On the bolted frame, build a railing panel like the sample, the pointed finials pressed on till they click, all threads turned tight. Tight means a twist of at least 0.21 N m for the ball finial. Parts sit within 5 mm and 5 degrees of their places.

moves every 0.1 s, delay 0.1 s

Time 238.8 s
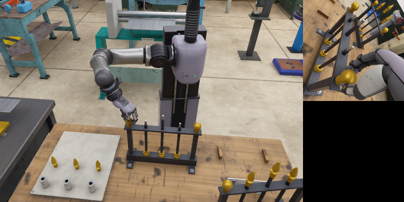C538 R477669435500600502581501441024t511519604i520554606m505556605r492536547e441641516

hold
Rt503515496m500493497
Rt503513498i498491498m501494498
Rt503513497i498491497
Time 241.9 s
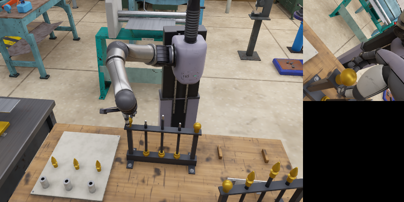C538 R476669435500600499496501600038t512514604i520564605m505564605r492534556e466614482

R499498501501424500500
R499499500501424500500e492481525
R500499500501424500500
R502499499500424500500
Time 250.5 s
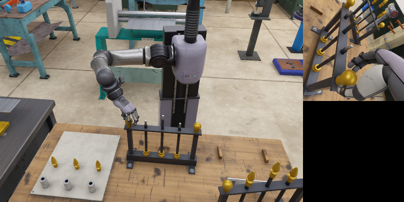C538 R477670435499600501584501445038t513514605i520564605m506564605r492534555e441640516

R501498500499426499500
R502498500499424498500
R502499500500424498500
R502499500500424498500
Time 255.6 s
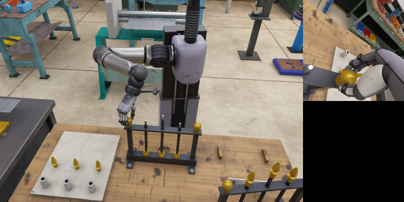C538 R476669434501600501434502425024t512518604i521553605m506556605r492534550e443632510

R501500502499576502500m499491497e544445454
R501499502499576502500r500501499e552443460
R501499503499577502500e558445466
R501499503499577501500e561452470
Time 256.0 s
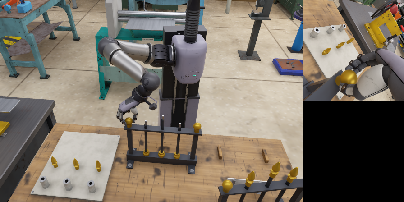C538 R476670434501600501401501486024t512518604i521553605m505556605r492535548e455615495

R501499503499577501500e555466473
R501498502499577501500
R502499502499577501500
R502499502499576500500
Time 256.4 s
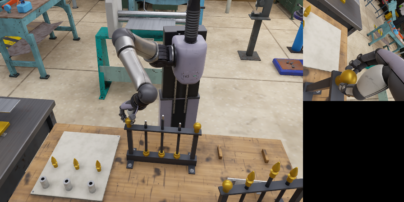C538 R476670435500600501429499571024t513518604i521553605m505556605r492536547e472603486

R503499502499576500500
R503499501500576500500
R503499501500576500500
R503499501500576500500t501513497i498492498m500492497r500501499e465517518
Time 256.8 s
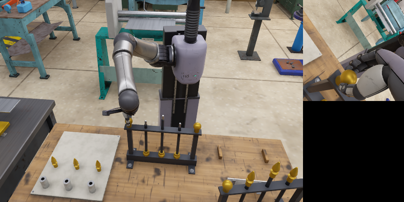C538 R476670435500600500494500600024t513518604i521553605m505556605r492536547e473607482

R503499500500576500500t501511498i498493498m501493497e452524531
R503499500500576500500t501513497i498492498m500492497e443534542
R503499500501576499500t501512498i498492498e444538550
R503499499501576499500t501513497e448544556
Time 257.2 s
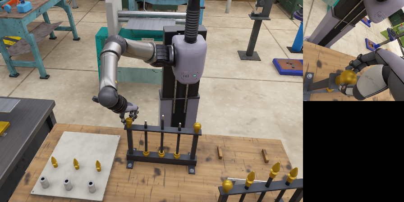C538 R476670435499600499568501573024t512518604i520554605m505556605r492537547e460613490

R503499499500576499500t502515497i498491497m500491497e453554559
R503500498500576499500t502516496m500490496e461564555
R502499498499575499500
R502499497499568499500
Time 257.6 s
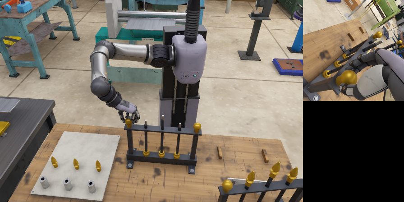C538 R477670435499600501600501491024t511518604i520553605m505556605r492537547e445628507

R501498498498557500500
R501498498498538500500
hold
R501499499499509500500t503513497i499492498m500492497
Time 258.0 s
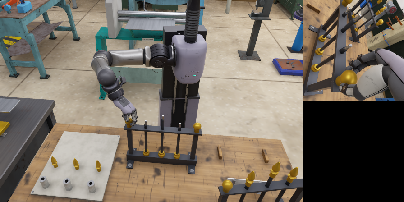C538 R477670435500600501574501433024t511518604i520553605m505556605r492537547e440644517

Rt502511498i499494498m500493497
Rt502512498i499493498
Rt501511498
Rt501509498i499495498m500495498
Rt500503500i500498500m500498500
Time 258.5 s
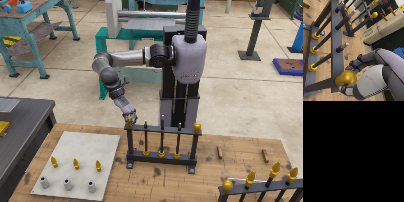C538 R477670435500600500568500427026t512516604i520554606m505556606r492537547e440646518

Rt500499500i500501500m500501500
Rt500498500i500502500m500502500
Rt500497500i500504500m500504500
Rt500496500i500505500m500504500
Ri500509500m500506500r500499504
Rt501500500
Rr500497506
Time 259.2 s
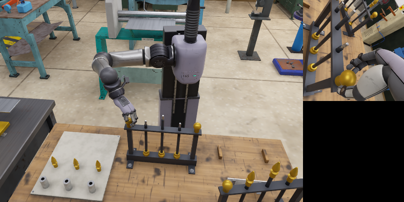C538 R477670434500600500568500427033t512513604i520558606m505560606r492537547e440646518

Rr500498505
R501499501500498500500t500501500r500499504
R500499501500486500500r500500503
R500499501501472500500
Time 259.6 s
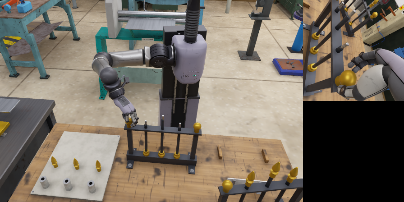C538 R477670435500600500569500427038t513514604i520564605m505564605r492534554e440646518

R500500501501453500500e506465477
R501500501500439500500
R502499501500430499500
R502498500499426499500
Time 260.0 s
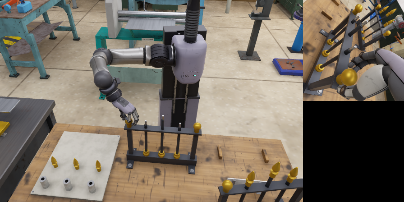C538 R476670435499600501591502460038t513514604i520564605m505564605r492534555e442637513

R502498500499424499500
R502498500500424499500
R502499500500424499500
R501499500501424499500
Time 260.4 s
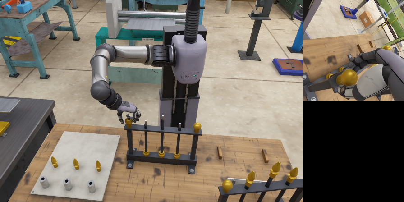C538 R476670435498600500593502537038t513514604i520564605m505564605r492534555e450625497

R500499500501424499500e533487464
R500499500501423499500e533479473
R501499500501424500500e532470483
R501498500501424500500e532461493
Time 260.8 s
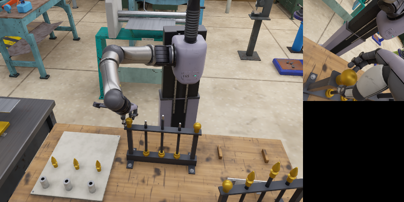C538 R476670435500600499536501593038t513514604i520564605m505564605r492534555e460620484

R500498500501424500500e532455502
R499498500501424500500e524458511
R499498501501424500500
R499498501501424500500
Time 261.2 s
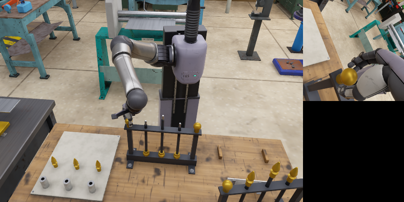C538 R476670434500600499457501590038t513514604i520564605m505564605r492534555e470608483

R500499500501424500500
R501499499500424500500
R503499499500424500500
R503499500500424501500
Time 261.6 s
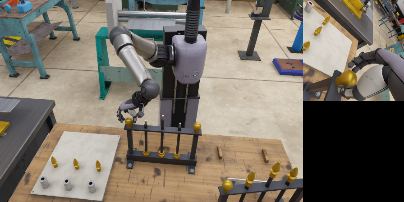C538 R475670434500600500405500530038t513514604i520564605m505564605r492534555e467603492

R504499500500424501500e449537547
R505499500500423501500e440570546
R505499499500423500500e441601543
R504499499499424500500e455612538
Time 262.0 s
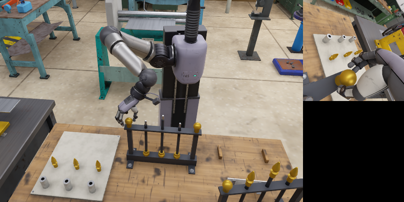C538 R476670434501600501413501451038t513514604i520564605m505564605r492534555e452611506

R502499500499425500500e472602535
R500499501498427501500e486577530
R500499501498434501500
R499499502498445501500
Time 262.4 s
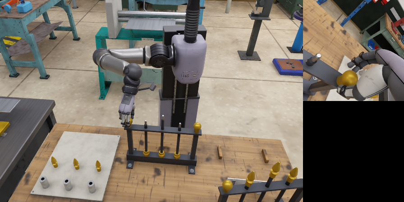C538 R477670434501600502467502406038t513514604i520564605m505564605r492534555e441642517

R499498501498463501500
R500499500499479500500
hold
R501500500500497500500
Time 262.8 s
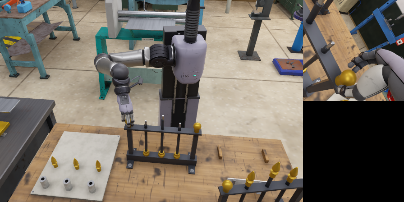C538 R477669434500600500524500403038t513514604i520564605m505564605r492534555e440649521

hold
hold
Rt500504500i500495500m500495500
Rt500505500
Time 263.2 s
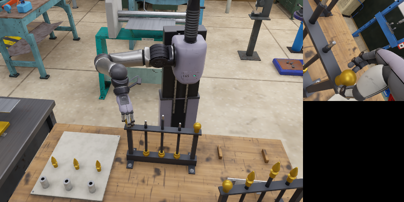C538 R477670434500600500527500404037t513514604i520564605m505564605r492534555e440649521

Rt500505500i500495500m500495500
Rt500499500i500494500m500494500
Rt500499500i500494500m500495500
Ri500494500m500497500
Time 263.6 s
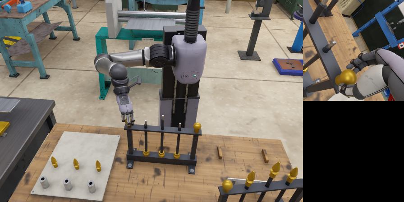C538 R477670434500600500527500404029t513517605i520557606m505558606r492534555e440649521

Ri500494500m500500499
Rt500504500i499498500m500497499
Rt501509499i499497499m500495499r500500498
Rt500508499i499498499m500495499
R501499501500502500500r500500497
R501499500500514500500t500506499i499497499
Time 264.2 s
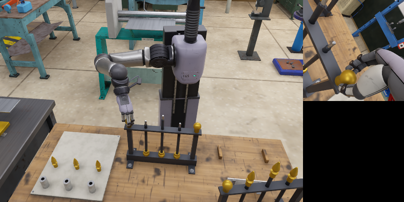C538 R477670434500600500527500404026t513517605i520555606m505556606r492534554e440649521

R501499500500529501500r500500498
R500500500500547501500t501506499r500500498
R500500500500561501500
R500499500500570500500r500501498
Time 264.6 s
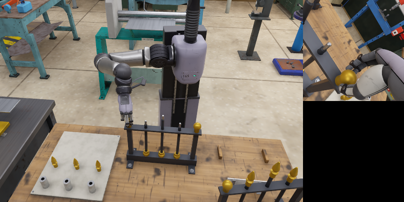C538 R477670434500600500510500401026t512517605i520555606m505556606r492534552e440647520

R499499500499575500500t501507499i499496499m500495498e514446461
R499499500498577501500i499495499m500494498r500501498
R499499501499577501500t501508499r500501498
R500499501499577501500t501507499m500495499e537447450
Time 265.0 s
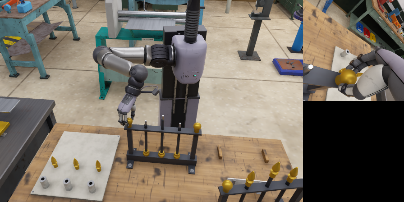C538 R476670434501600502433502426025t513518605i520555606m505556606r492535550e443632510

R500500502499577501500t501508498m500495498e545444454
R501500502499577502500r500501499e552442460
R501499503500577502500e558445465
R501498503500577502500e560453469
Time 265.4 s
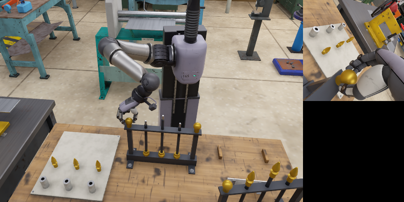C538 R476670434501600501400501498025t512518604i520555606m505556605r492536548e455615495

R501498503499577502500e555467472
R501498502499577502500
R502498502498577501500
R502498502499577501500
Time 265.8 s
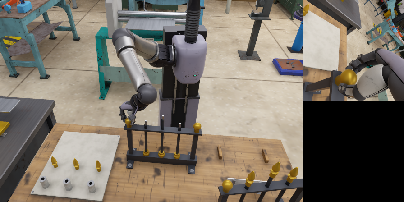C538 R476670435500600501431499572025t513517604i520554606m505555605r492537547e472603486

R503498502499577500500
R503498501500576500500
R503498501500575500500
R503498501500567500500e471514515
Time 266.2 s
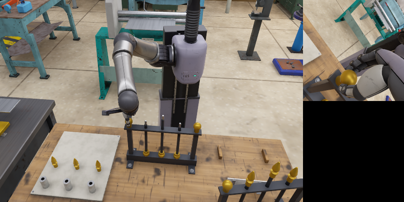C538 R476670435499600499507501600025t512517604i520554606m505556605r492537547e472607482

R503498501500556499500e467516520
R503498501500538499500
Rt506508499
hold
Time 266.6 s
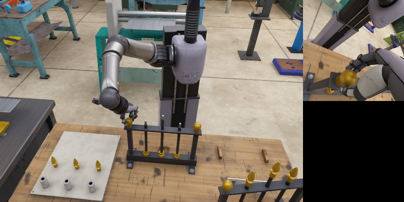C538 R476670435499600500565501576025t509517604i520555606m505556605r492537547e464611487

R502499500
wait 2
Rt502506499i500497499m500497499
Rt501502500i500499500m500499500
Rt500499500i500501500m500501500
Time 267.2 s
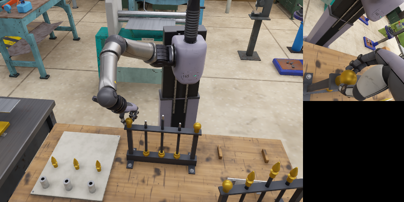C538 R477670435500600500571500571025t512517604i520554606m505556605r492537547e463611488

Rt500498500i499502500m500502500
Rt500497500i499503500m500503500
Rt500496500i500504500m500504500
Ri500509500m500506500r500498503
Rt500499500i500507499r500499504
Rt501501500r500499504
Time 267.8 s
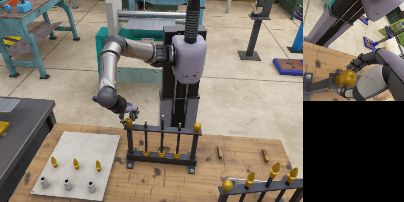C538 R477670435500600500571500571035t512513604i520560606m506561605r492536548e463611488

Rr500499505
R501499501500498500500m500501500
R501499501500488500500t500501500r500499503
R501499501500474500500
